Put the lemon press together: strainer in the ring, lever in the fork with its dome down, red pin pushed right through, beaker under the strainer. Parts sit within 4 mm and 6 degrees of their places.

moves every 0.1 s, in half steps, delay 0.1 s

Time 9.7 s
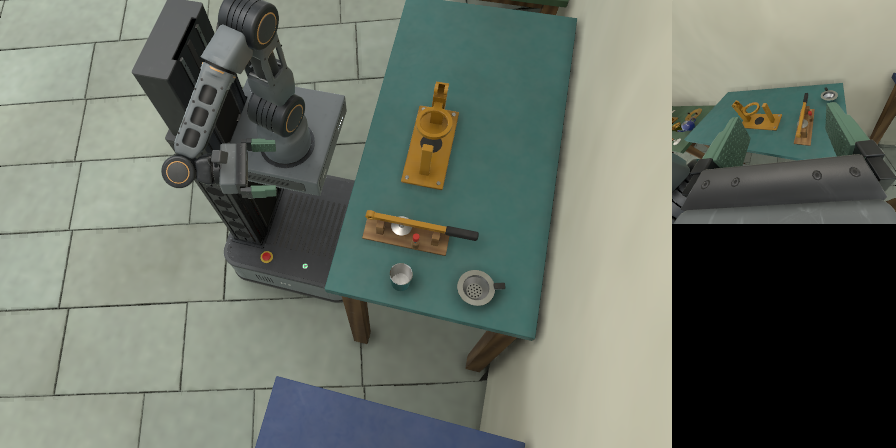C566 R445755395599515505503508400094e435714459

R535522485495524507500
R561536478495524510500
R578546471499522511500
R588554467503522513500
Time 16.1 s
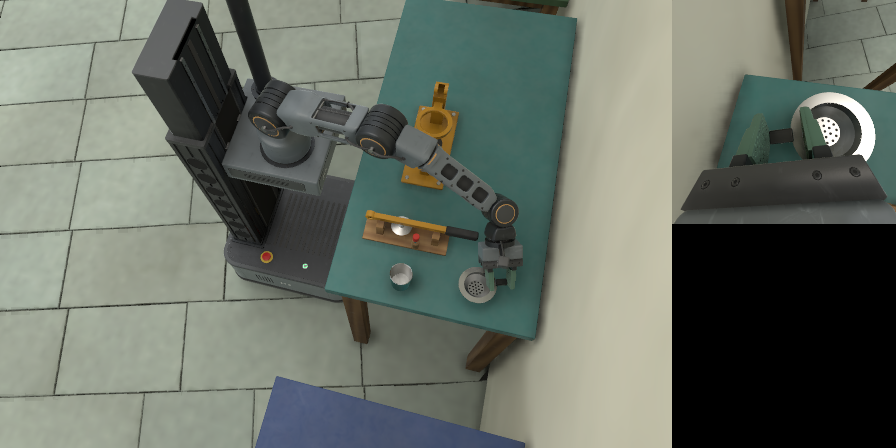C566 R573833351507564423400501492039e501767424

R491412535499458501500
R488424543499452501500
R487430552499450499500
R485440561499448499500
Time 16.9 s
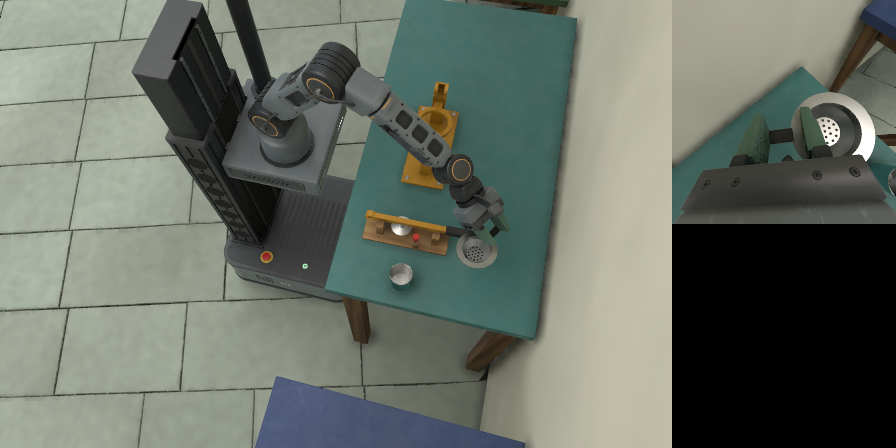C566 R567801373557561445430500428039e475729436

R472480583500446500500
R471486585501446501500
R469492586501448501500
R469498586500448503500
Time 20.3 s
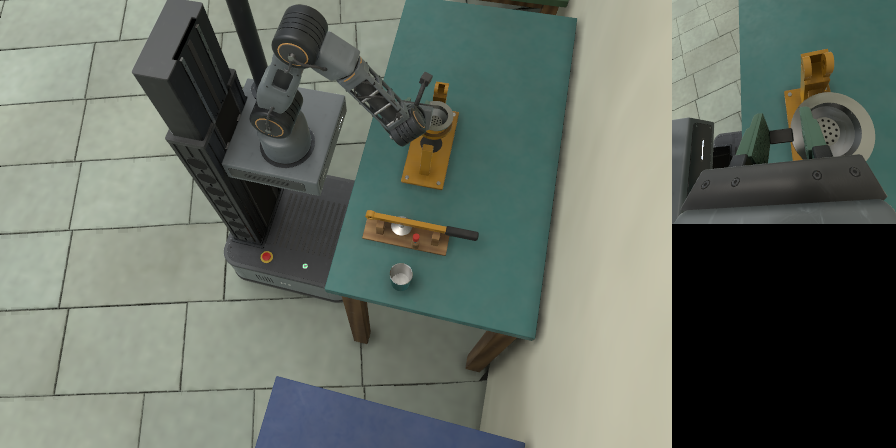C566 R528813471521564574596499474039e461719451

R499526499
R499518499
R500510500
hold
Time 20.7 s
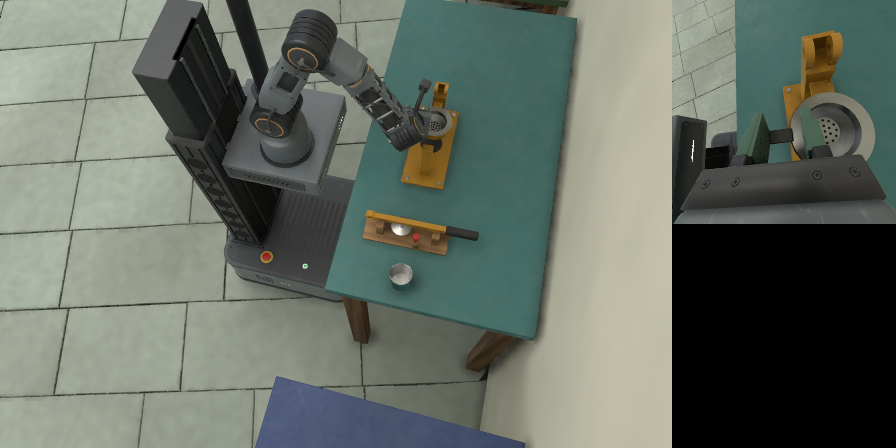C566 R528819470521564574596498474039e466721449

hold
R500500500500500500513
hold
hold
hold
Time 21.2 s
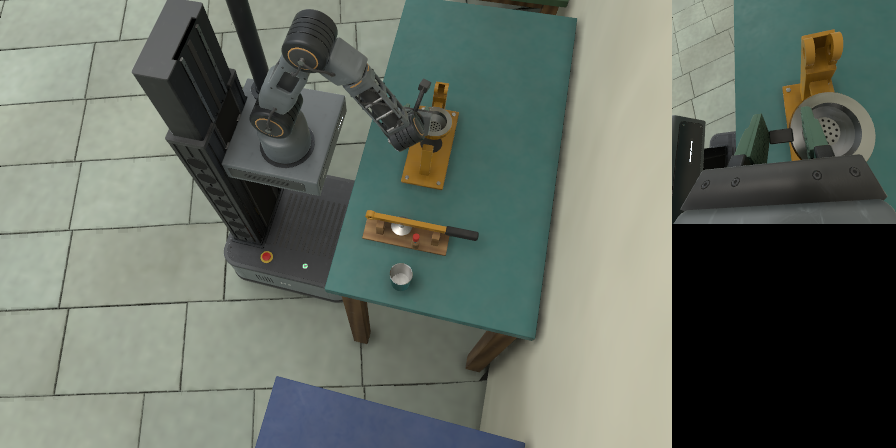C566 R528819470522564574596498473046e466721449

hold
hold
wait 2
R500480500499506499500
R500460494499514496500
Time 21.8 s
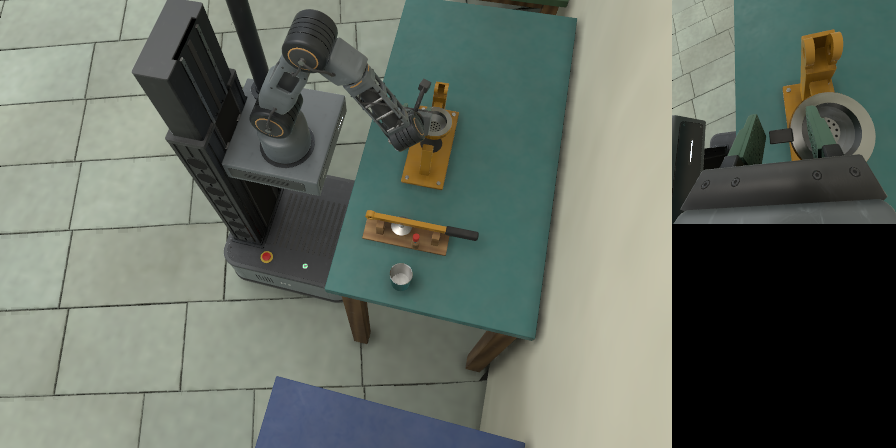C566 R528819470522564574596498474052e466721449

R499448469499526493500
R498450438499540493477
R493472405497556497500
R489498379497566503500
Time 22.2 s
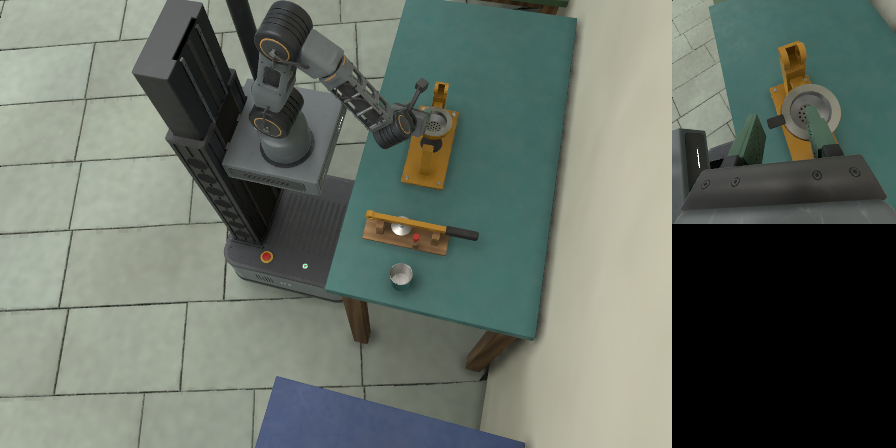C566 R527808460543563564586493450052e453717451

R487512367498572507500
R485518366498574507500
R484524364497576508500
R484530367498574510500
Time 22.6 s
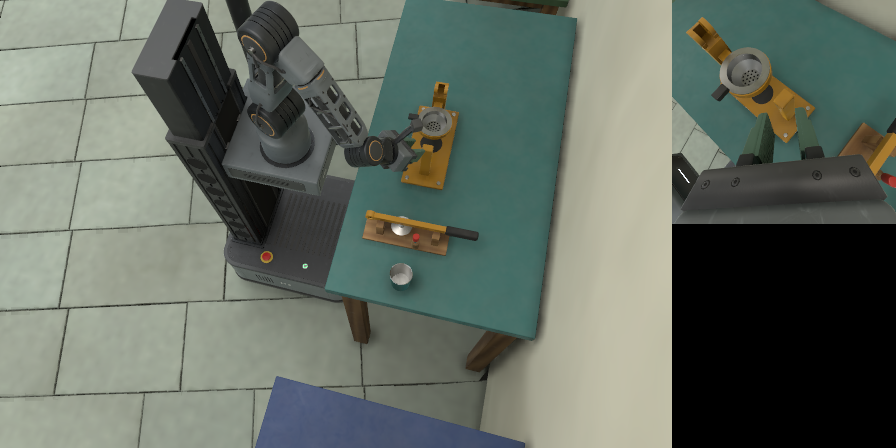C566 R524810435566566538553495416029e446715451

R482540371501570513500
R481546383501564513500
R484548407503554513500
R488544436503544513500
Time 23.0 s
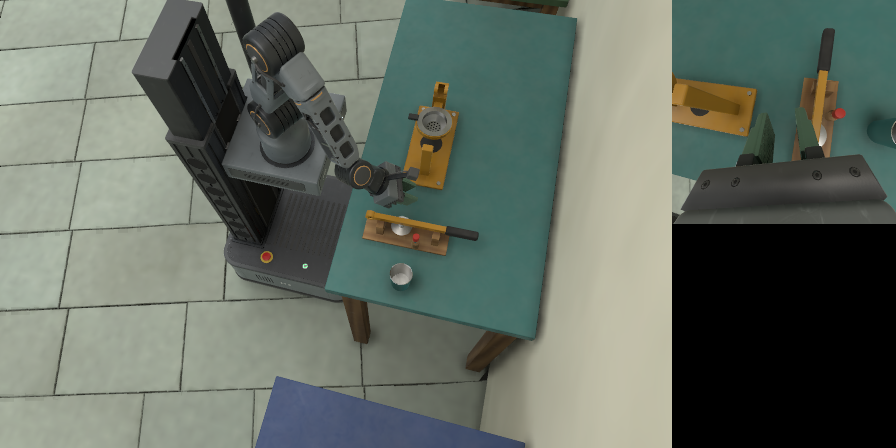C566 R521818407570571501504498400029e449717445

R492532461501536510500
R496520480501526507500
R498512491500514506500
R500504497
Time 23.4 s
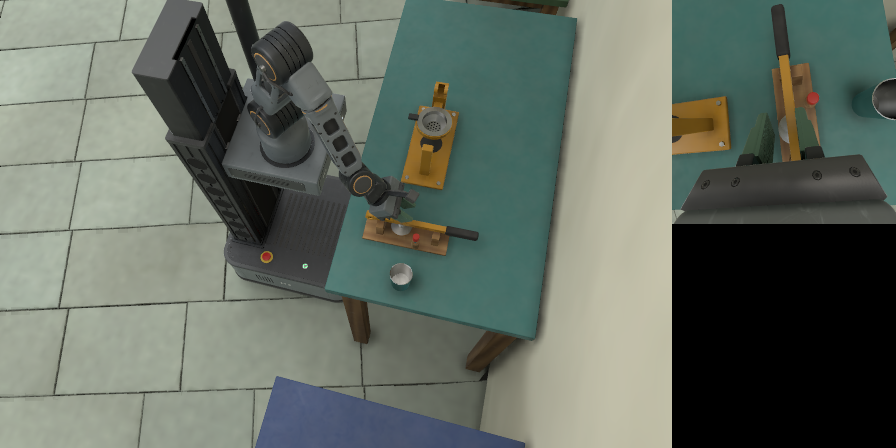C566 R518825396562576484475500403029e453719440

hold
hold
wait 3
R504508496
R509520492500500497500
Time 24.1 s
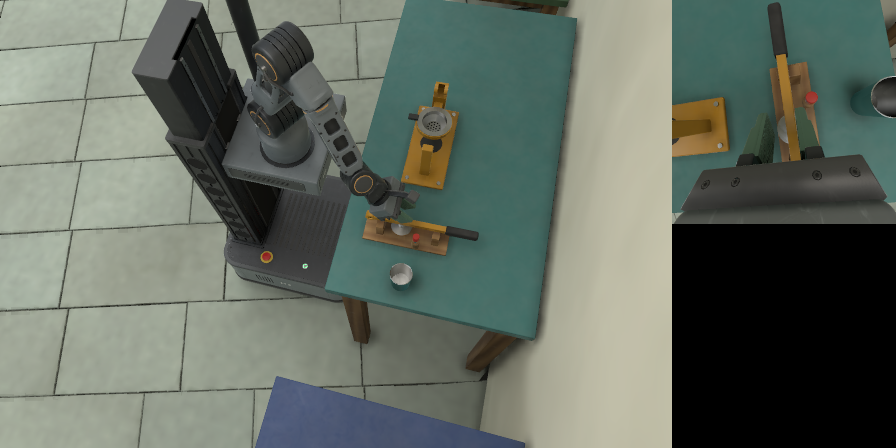C566 R518825396562577483474500403029e453719440

R513532491
R513538491
R509534495
R504524496
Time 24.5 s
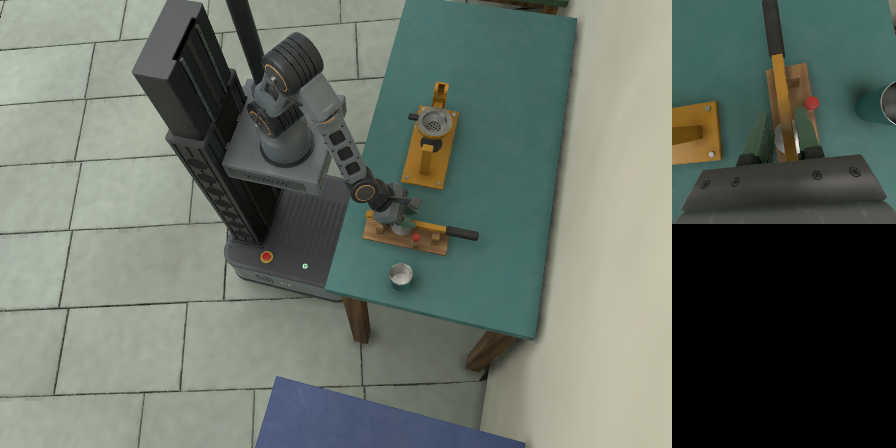C566 R521831395563576483474500403029e459722434

R501512499
R500504500500502500500
hold
hold
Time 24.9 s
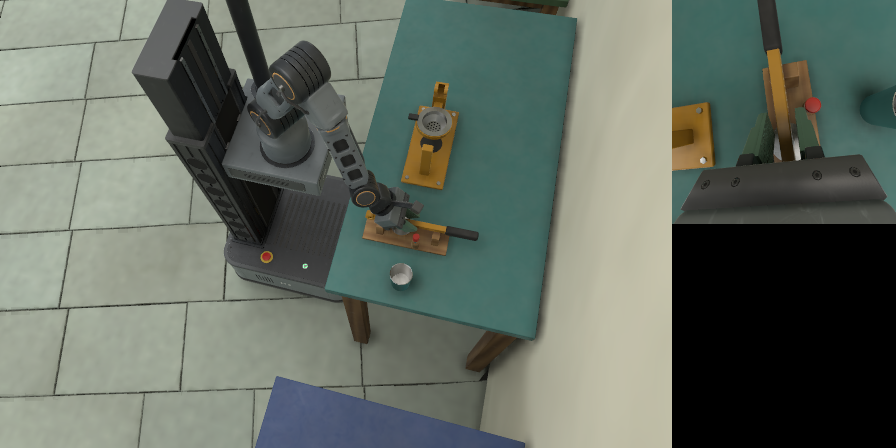C566 R522835394563576483474500403029e461724432

R500500500500500500471
hold
hold
hold
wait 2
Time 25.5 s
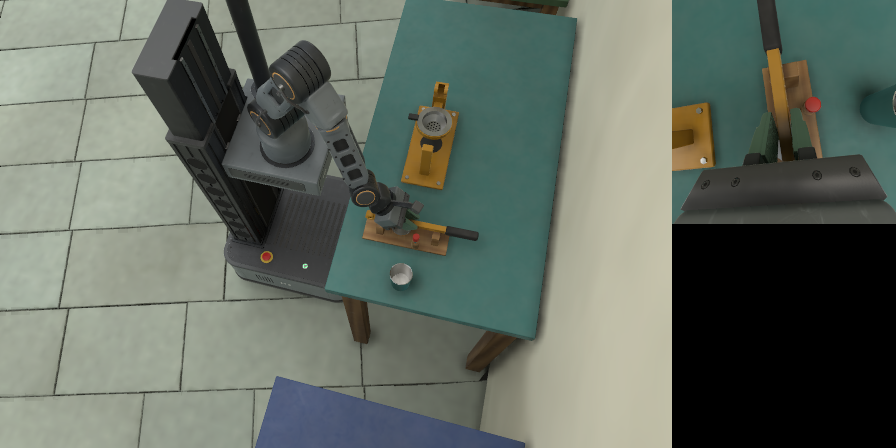C566 R522835394563576483474500404015e461724432

hold
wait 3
R501486501
R501468501500502500500
R503444503497508500500
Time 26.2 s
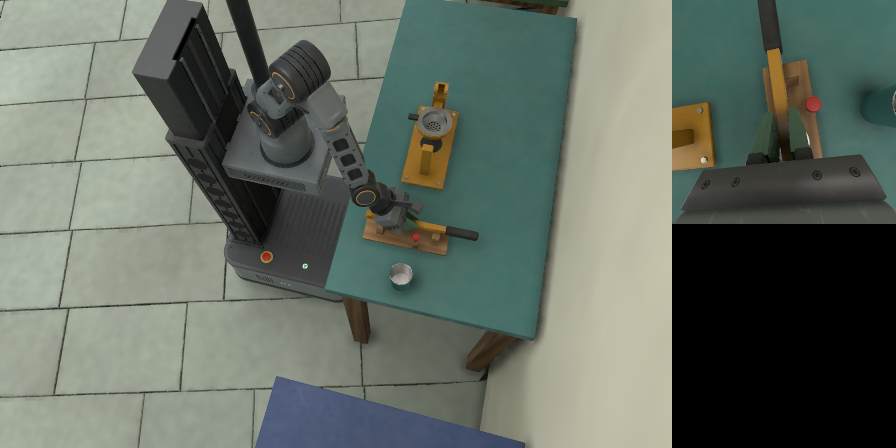C566 R522835394562576483474500404015e461723433

R501424507496516498500
R506414516496526496500
R507418523497532497500
R507442520499524499500
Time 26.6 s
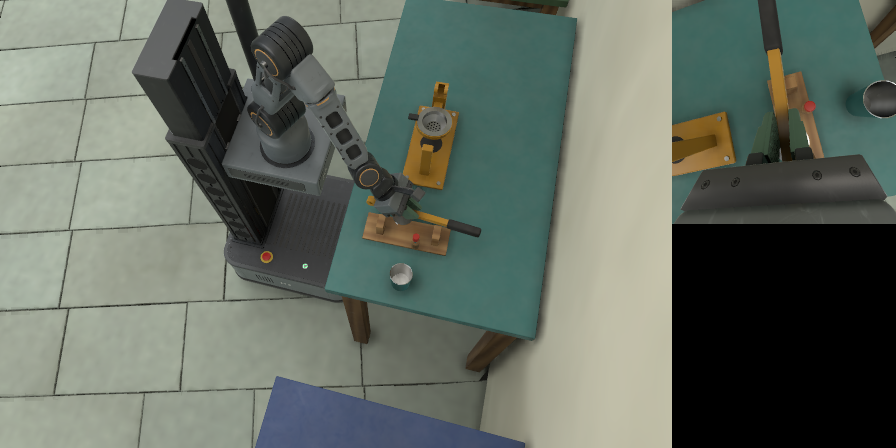C566 R522819396560575473461498408015e451717445

R506468516500514497500
R505480514501512499500
R505480514500512500500
R506478513499512499500
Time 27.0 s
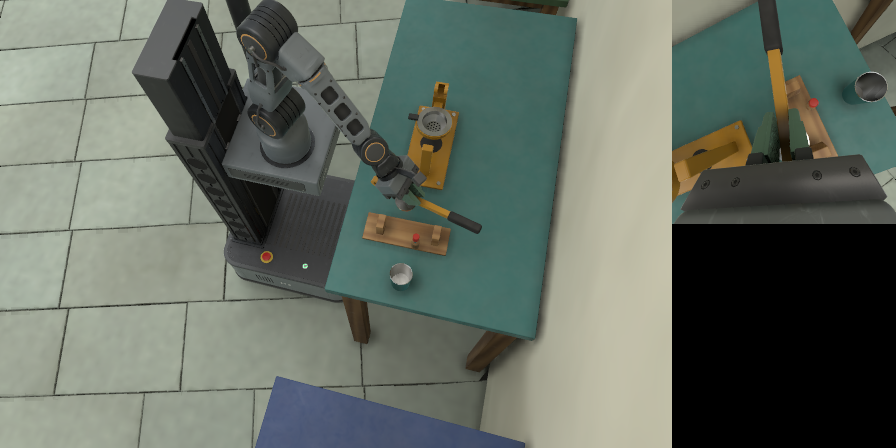C566 R523811401556575465448499415015e445715452

R505478512499512499500
R505478514499512499500
R508472530500522497500
R515462553501536499500
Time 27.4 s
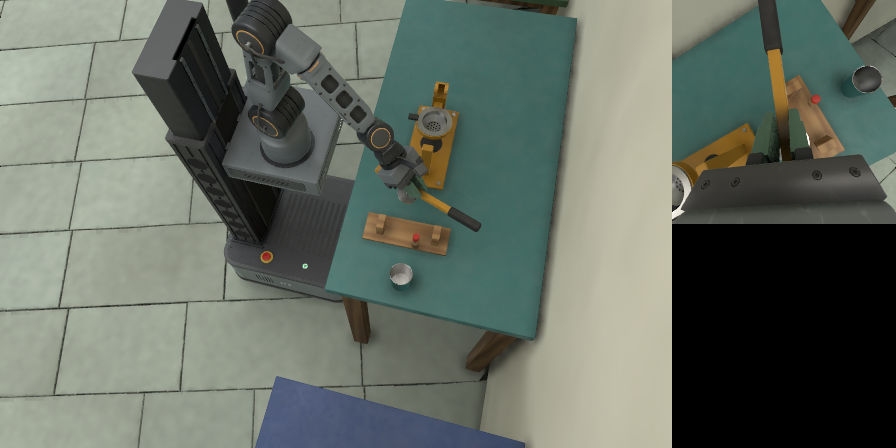C566 R525807404552575460440499420015e442715455

R520460571503544500500
R520468576503546500500
R521478575500546500500
R522482579499546501500
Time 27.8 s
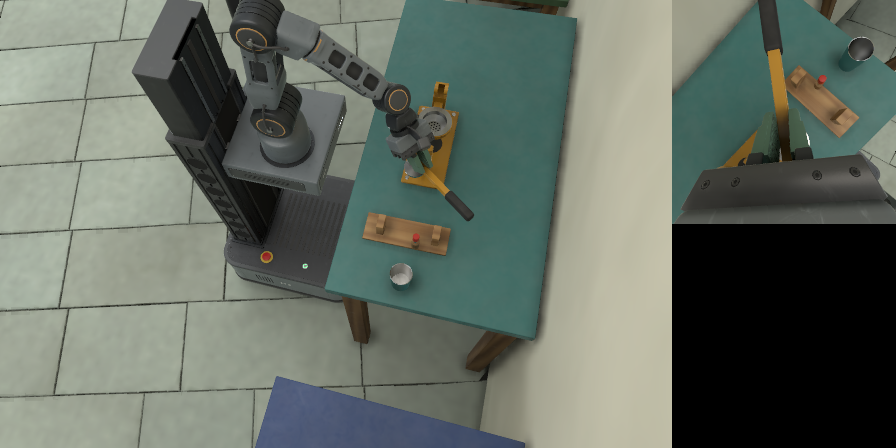C566 R528799418537576447417501444015e441715458

R522486582500546500500
R522488582500548500500
R524490581499546499500
R522494582499544499500
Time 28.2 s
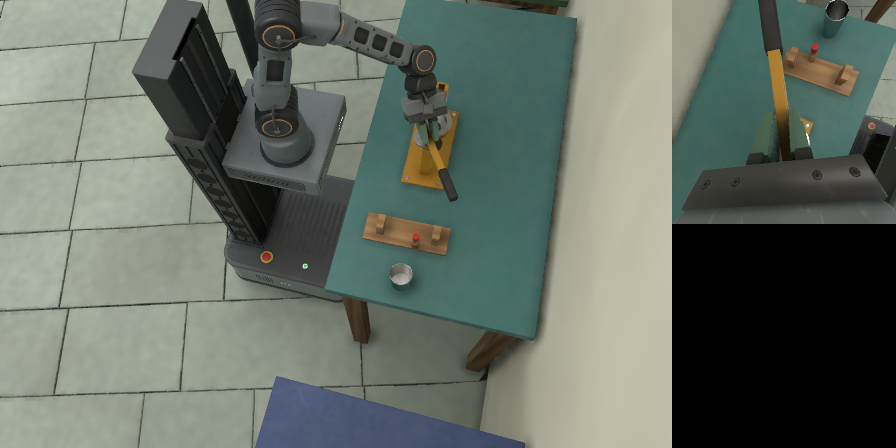C566 R532796434518577438404500473015e452716460

R519502579499542499500
R520512571499536499500
R513524548500530500500
R504532523500526503500
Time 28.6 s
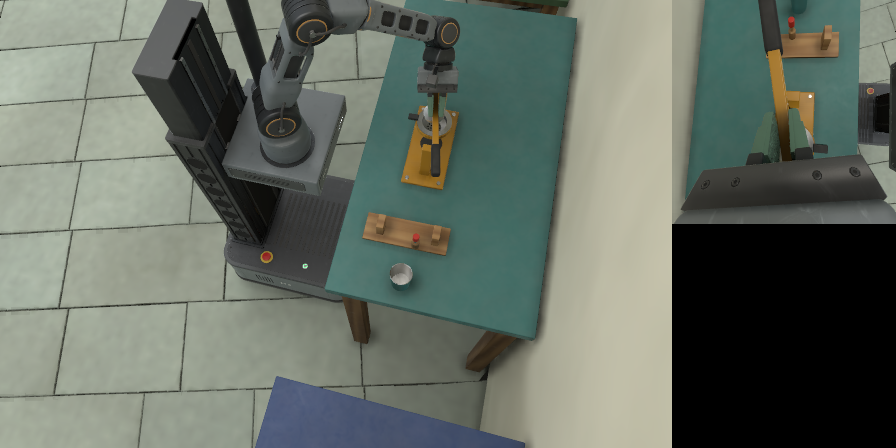C566 R537796454495576436400502510015e466721467

R500528506500520503500
R499518501500514500500
R497508500
hold
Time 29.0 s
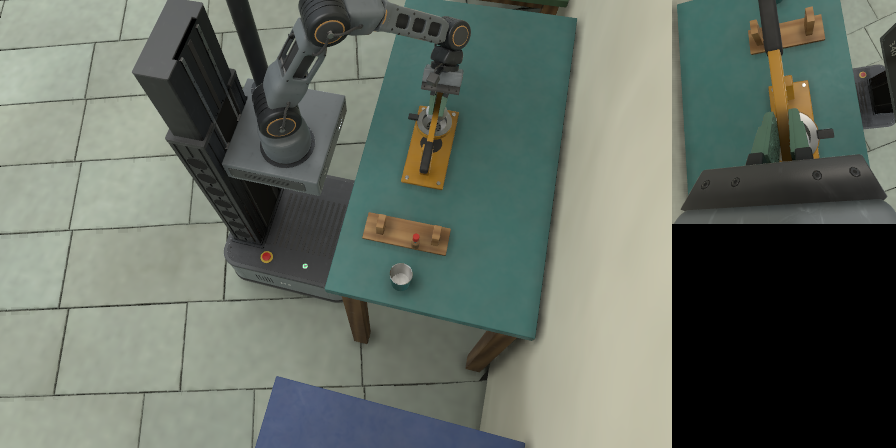C566 R537802457484577438403500526015e473725469

hold
hold
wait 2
R499502501497500500500
R500508503496502501500
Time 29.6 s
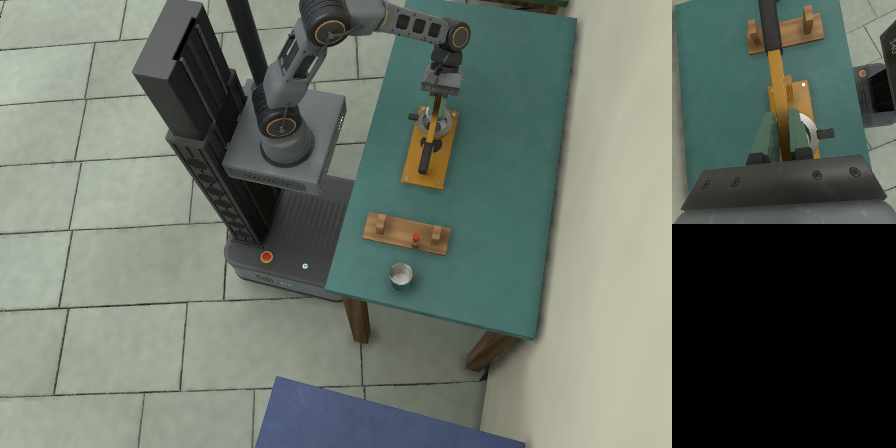C566 R537803457484577438403501526015e473725469

R498516504496500501500
R498524504
R499528501497500500500
R500528500
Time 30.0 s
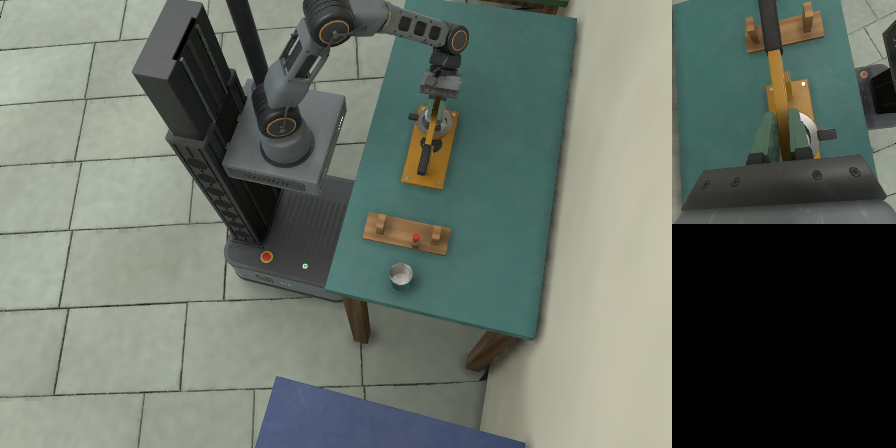C566 R537806458483575436404501526015e475726470

R500522500
R499516501
R499512501
R500510500
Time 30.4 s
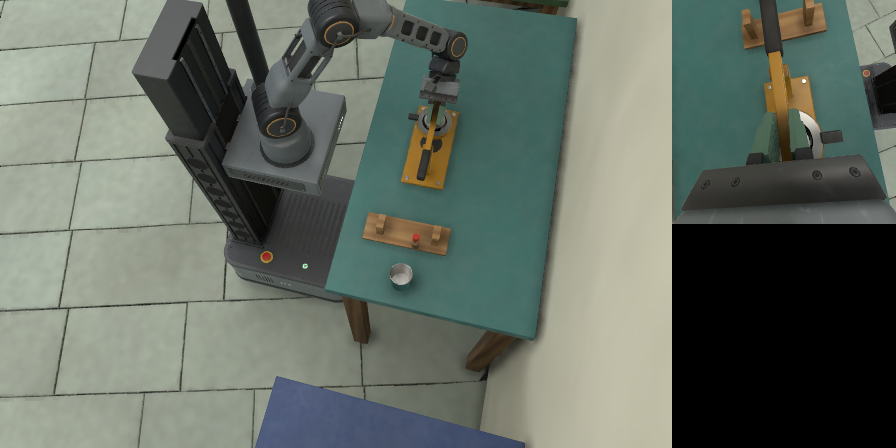C566 R537812457483575436404501527015e478728470

hold
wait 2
R500498500500500500500
hold
hold
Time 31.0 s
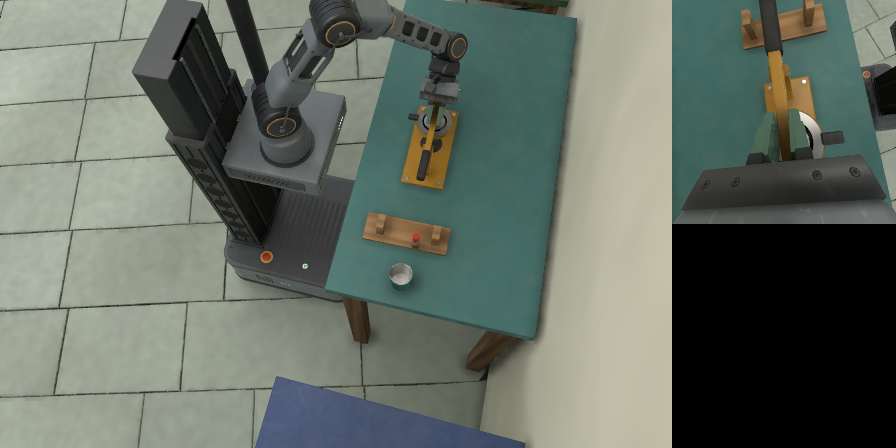C566 R537813457483574435404501527015e479728471

hold
R500500500500500500513
hold
hold
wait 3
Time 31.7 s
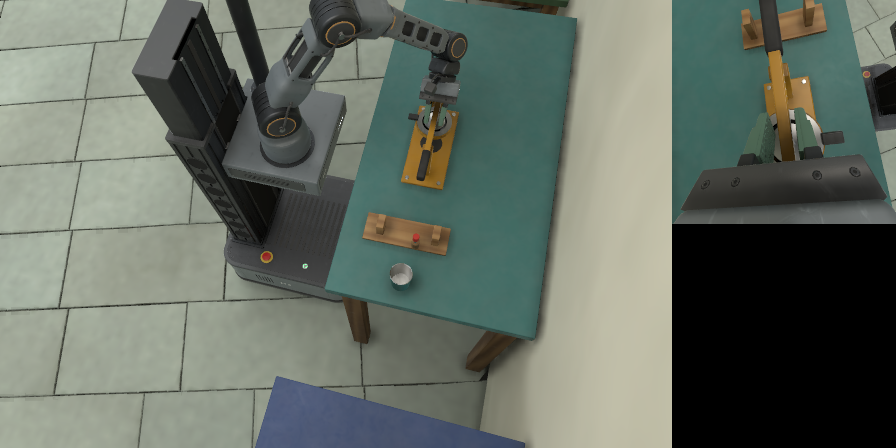C566 R537813457483574435404501527028e479728471

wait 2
R500484500504498502500
R496468498504494504500
R480454483502482511500
R465448470502468520508
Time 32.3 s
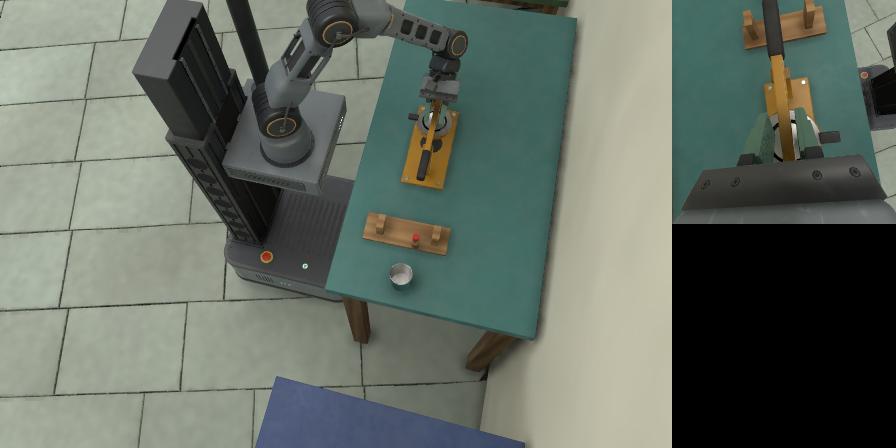C566 R537809457483575436403499524028e476727470

R461452465504454529500
R465466464503444537500
R470478460502438541500
R473486454500436543500
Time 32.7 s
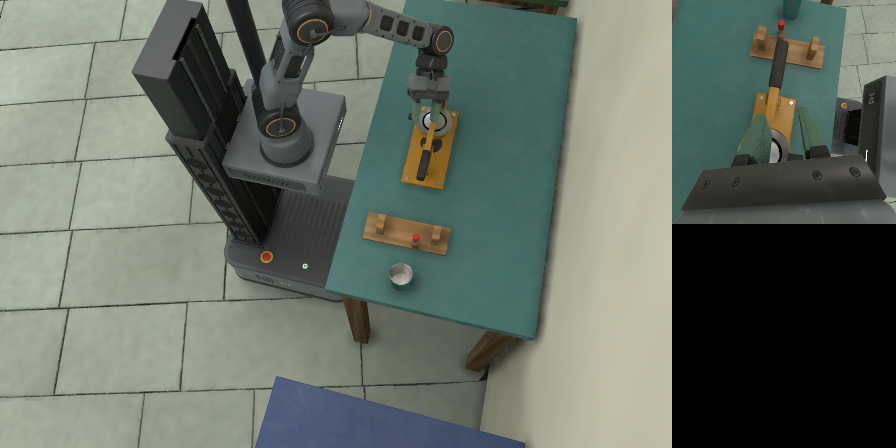C566 R529800450490574433403478491036e464720466

R475494450500436545500
R477500450499438547500
R480504451499438547500
R483508451497438548500
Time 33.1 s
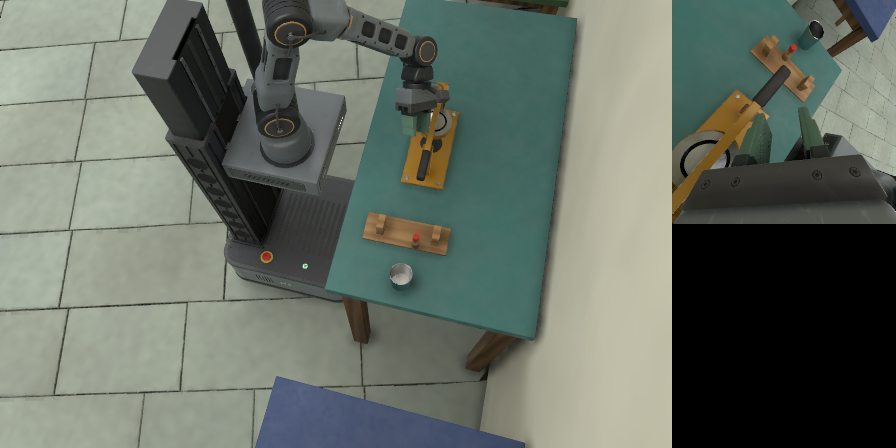C566 R523798439499572430431449449036e454717462

R485510450496438549500
R486512451497440548500
R486512451497440548500
R487510452494440548500
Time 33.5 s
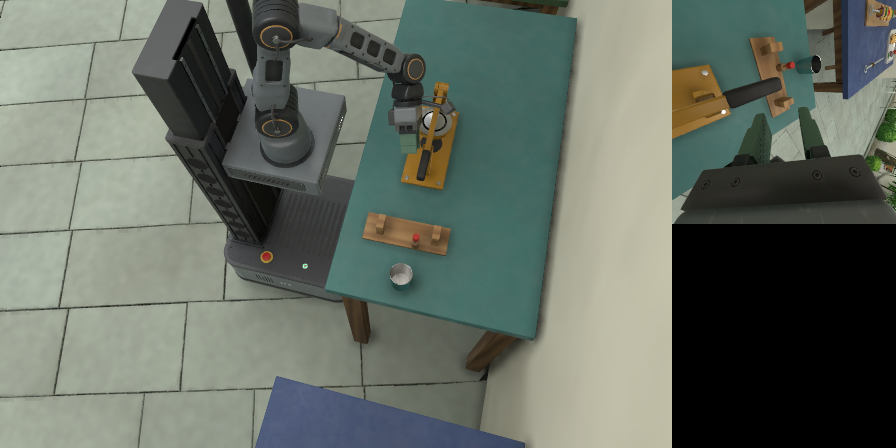C566 R520800429505571429476432430036e449715459

R489512454494440548500
R489512451494440548500
R489512451493440549500
R490514453493440549500
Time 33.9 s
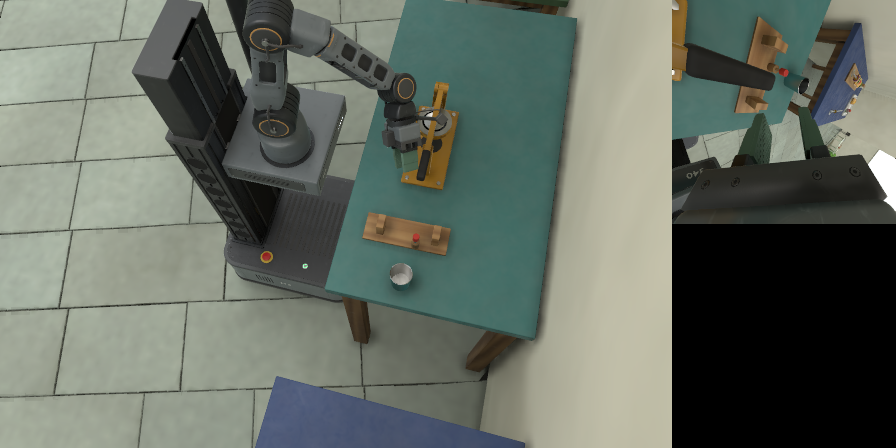C566 R517803418512571431535432436036e445715458

R493516456492440548500
R496518456492440548500
R498522456492440548500
R503526458492438545500
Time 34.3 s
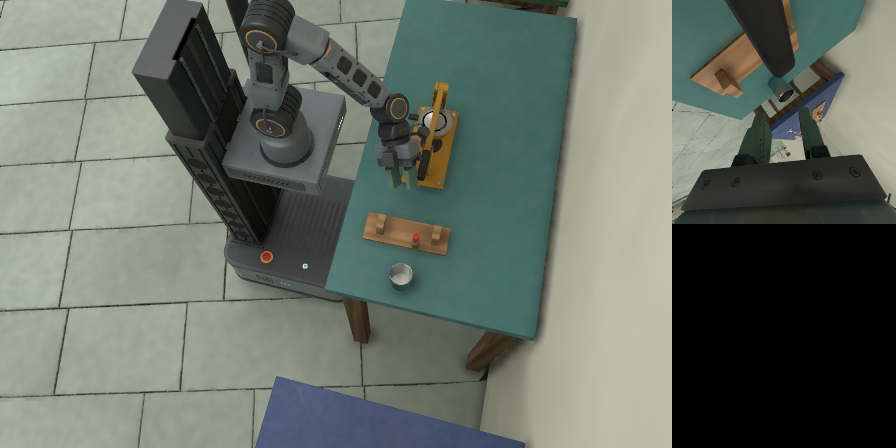C566 R516806407517572432580450468036e446715456

R507528459490440543500
R511534458489444542500
R520546450494454535500
R525558443497466527500
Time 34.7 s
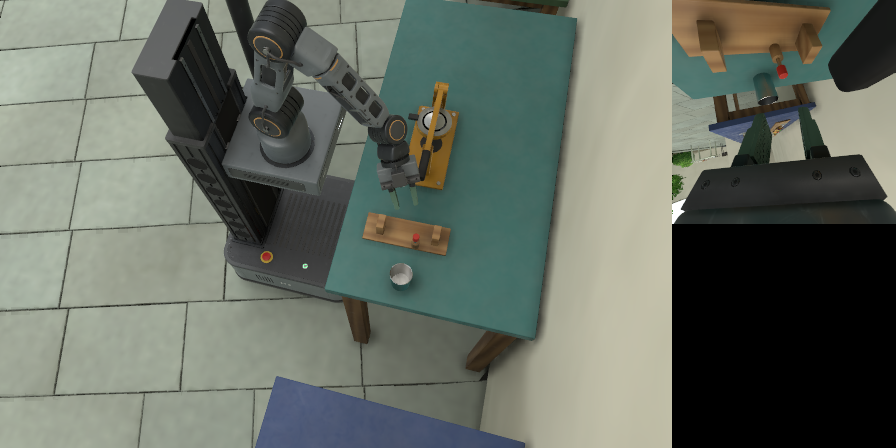C566 R517812398522574436598482512036e452716452

R524556452500482516500
R520544466501492507500
R514526480
R508514488
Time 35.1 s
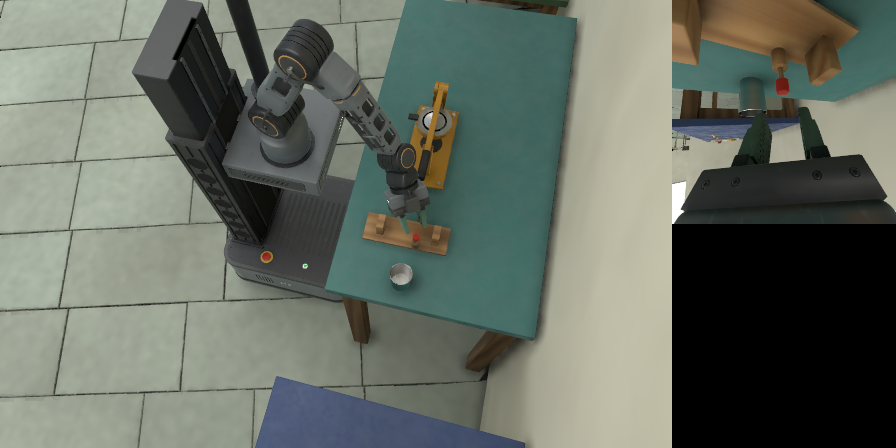C566 R522825386522577440594500534036e464722442

R503506495
hold
hold
hold
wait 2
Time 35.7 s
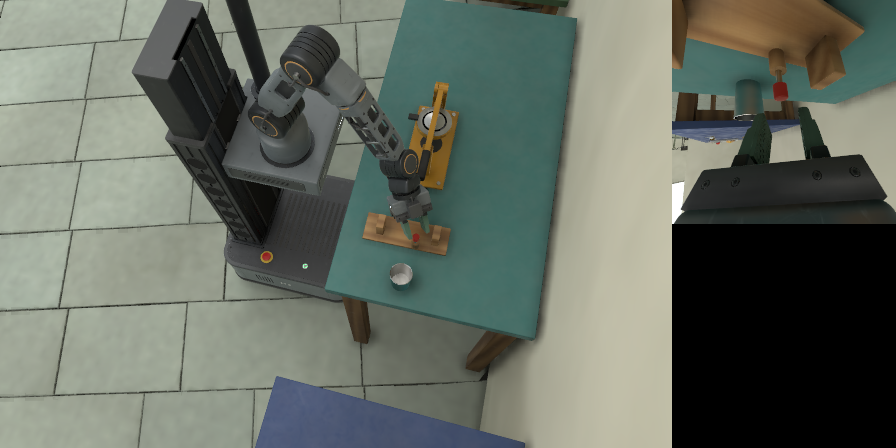C566 R523827384522576439594500534036e466723441

hold
R502508496
R505516490499502499500
R505524488
R503530489
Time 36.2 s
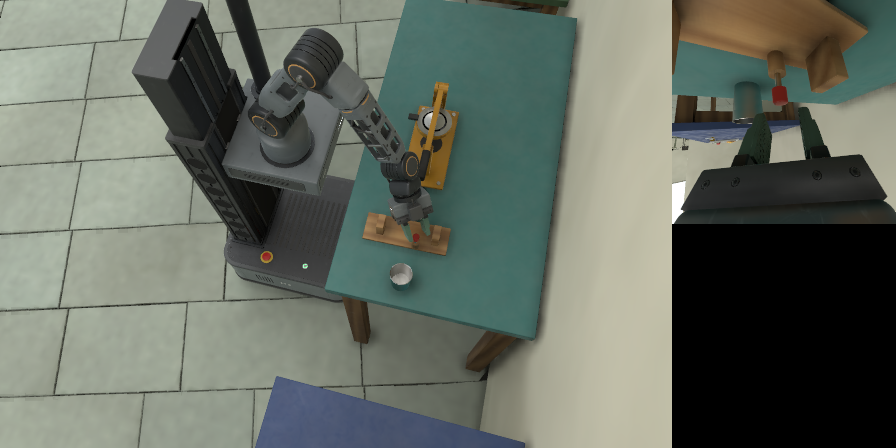C566 R524829383523576439594499534036e468724439

R502528493501500499500
R502520496
R501510499
hold
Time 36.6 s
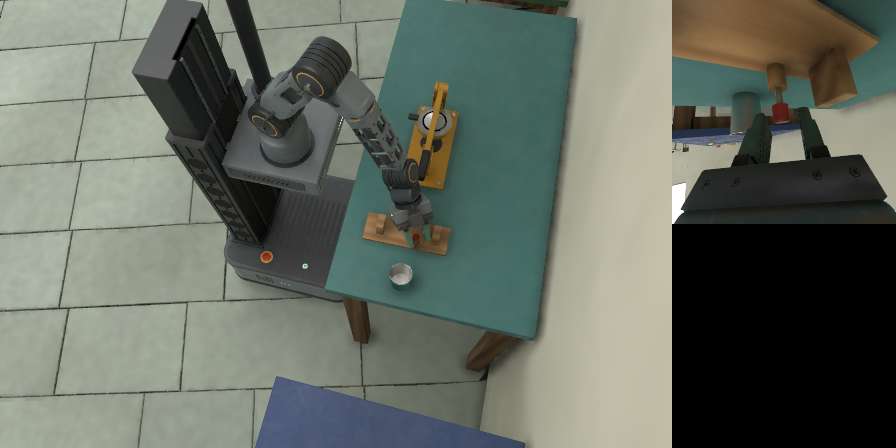C566 R525835381523576439594498533036e472727436

hold
hold
R500500500500500500464
hold
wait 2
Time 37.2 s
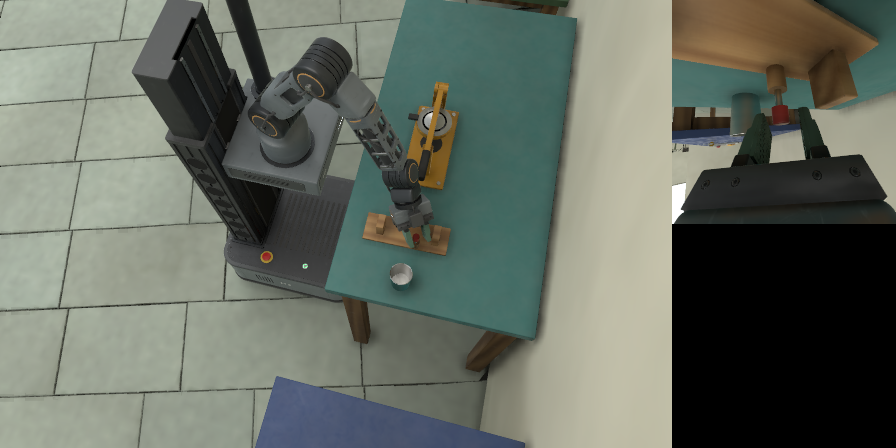C566 R525835381523576439594498534036e472727436

hold
hold
hold
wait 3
R500482500501500501500
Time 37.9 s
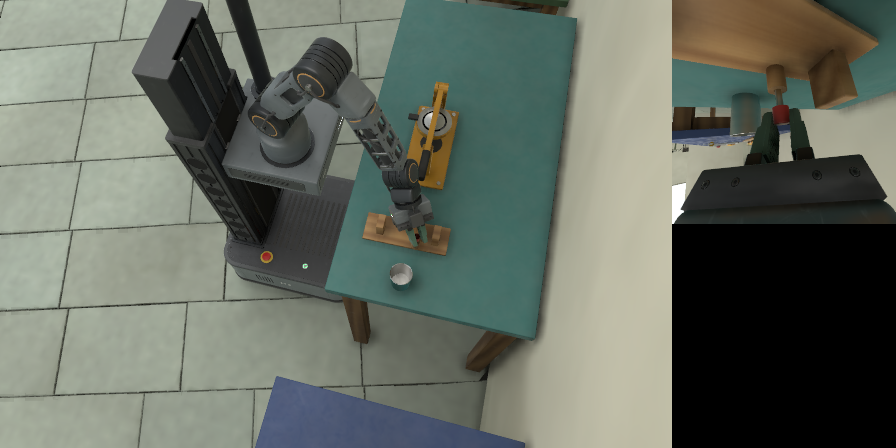C566 R525835381523576439594498534017e472727436

R500464500
R497454503
R493446507499500499500
R482428522498504494500
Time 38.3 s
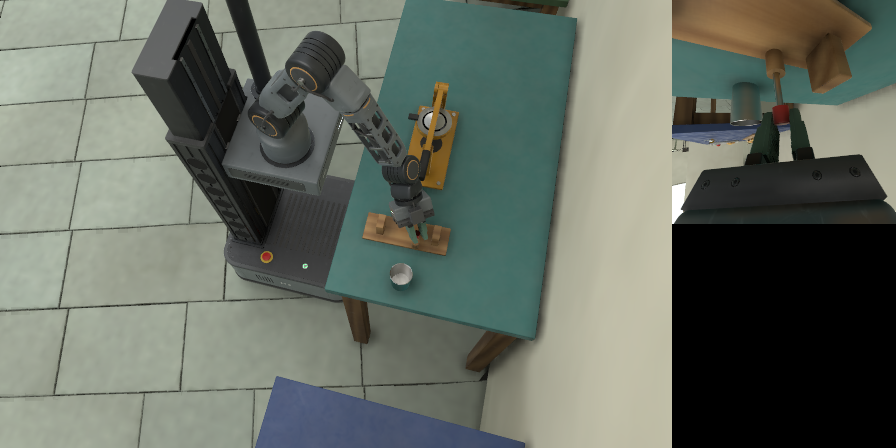C566 R524828382522577440594499534017e468724439

R471412539498512486500
R470404559502522472500
R473406575509532459500
R486418593516536451500
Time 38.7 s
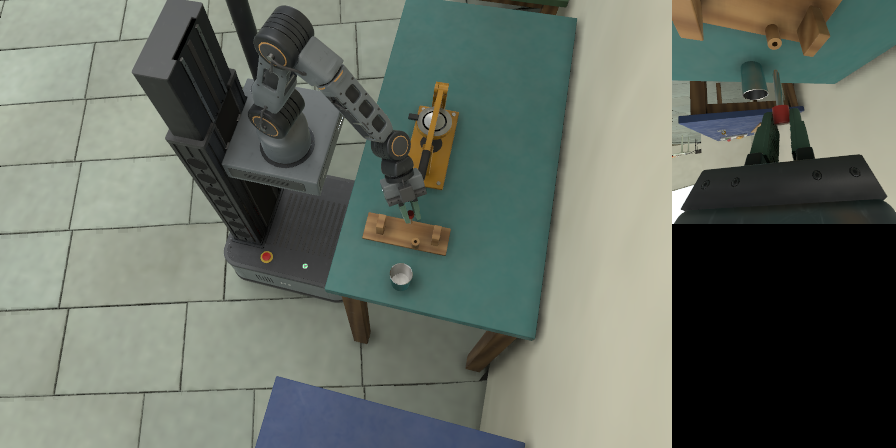C566 R520812388525574438596491528017e451716451

R502432605520540447500
R515446613523540448500
R521456620526540445500
R521468623529540445500
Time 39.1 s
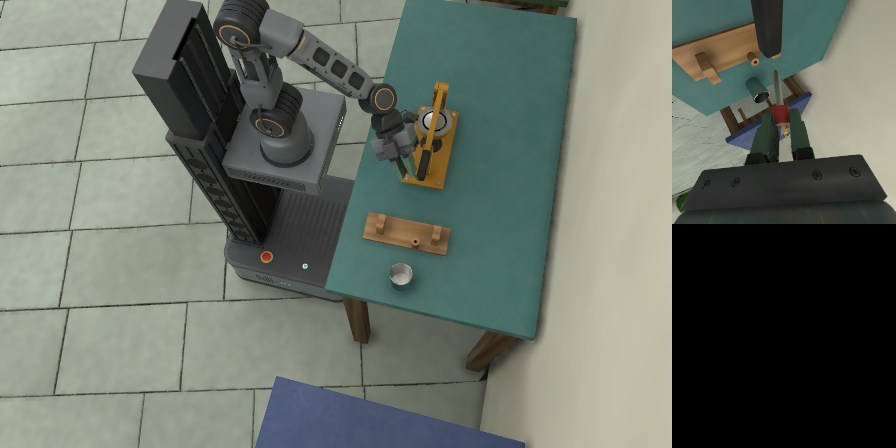C566 R518794413537570439586449493017e430714460

R518480626530538447500
R515492628532538445500
R511502630534536445500
R505516629537534446500
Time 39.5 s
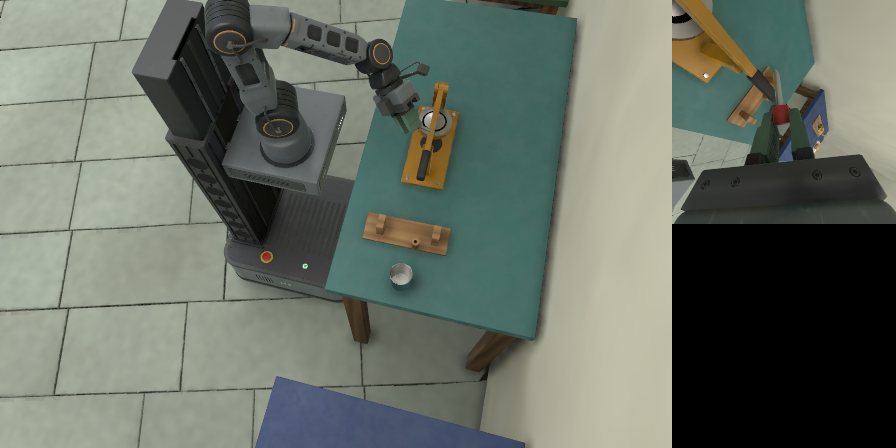C566 R522789441547566442552426458017e425715457

R500528626540534446500
R498542622543532449500
R499556616544530453500
R498574603544528459500
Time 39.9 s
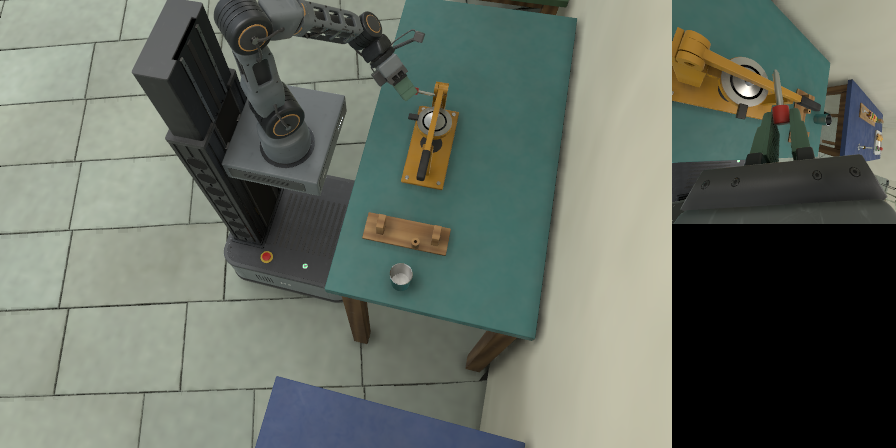C566 R521795469559562447507431428017e434714458

R499586584539524468500
R499578557528516478500
R501564537516510485500
R502542520509504489500
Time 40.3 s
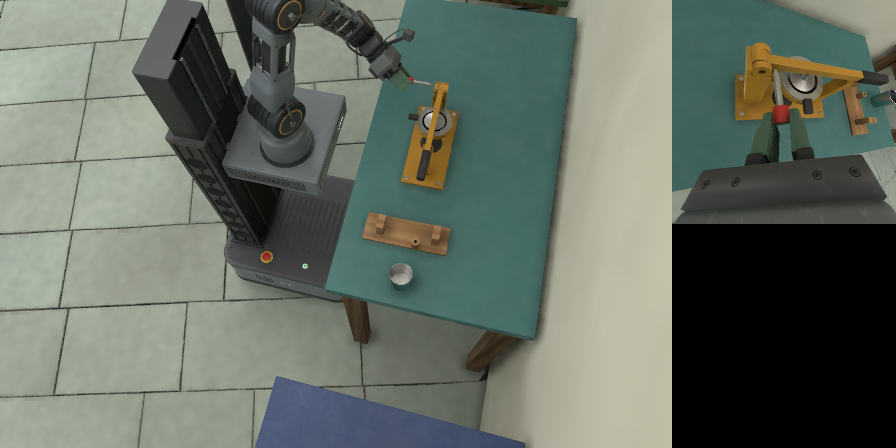C566 R521811487565560453478455413017e450717473

R502526509503500492500
R500512503
hold
hold
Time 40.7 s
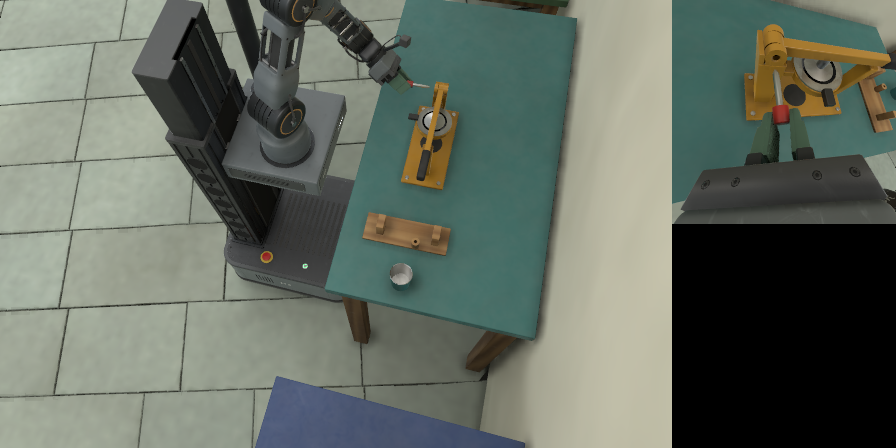C566 R521818490568557454474460412017e455719479

hold
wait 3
R504498496501500499500
R510496494
R515496492503502500500
